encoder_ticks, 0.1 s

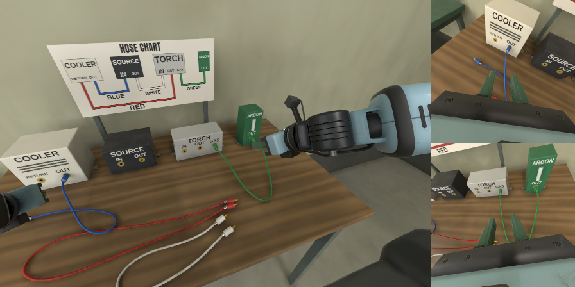R joints -17 118 29 131 -134 39 77, 515 -291 1079, 76 16 -64, 20 -98 0, 32. L joints 128 58 -121 123 -144 69 98, 556 324 1025, 75 22 -62, 28 -96 1, 32. Torso joints 463. Base. Head -19 37. Camera 160 -28 1395, 76 -25 -60, -32 -95 0
1853,3393,2378,3534,527,2496,2929,32,3507,2711,666,3444,405,2837,3161,32,463,0,0,2048,1837,2469

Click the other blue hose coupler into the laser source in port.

1849,3393,2379,3533,524,2495,2930,32,3468,2655,675,3382,411,2907,3241,32,464,0,0,2048,1837,2469
